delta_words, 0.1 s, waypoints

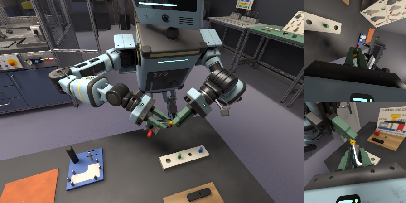R 49 406 386, 86 37 -36, -41 6 -91, 31. L 92 382 366, -70 63 -33, -60 -78 -20, 12. Base. Camera 564, 0 62 79, 100 0 0

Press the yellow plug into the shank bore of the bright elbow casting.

R up 1 tipnear 1 close 31 L left 8 down 5 away 4 tipright 1 close 12 B500500500
